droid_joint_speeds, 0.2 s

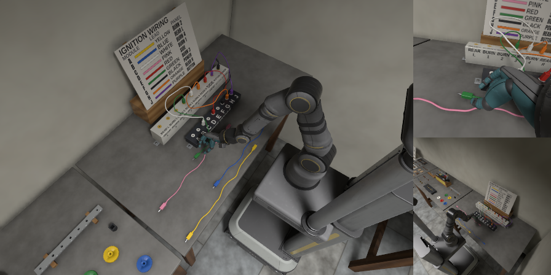R joints 1 23 11 138 -14 -30 53, 461 134 904, 17 58 -80, 96 -29 -1, 16, tips 13 20 104, 13 59 105, 5 37 62. Torso joints 579. Base. Camera 136 560 1873, 31 -43 -85, -81 -59 1

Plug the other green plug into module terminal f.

[-0.25, 0.12, -0.09, -0.07, 0.37, -0.03, -0.26, 0.80, 0.000, 0.000, 0.000, 0.000, 0.000, 0.000, 0.000, 0.000, 0.000, 0.000, 0.000, 0.000, 0.00]
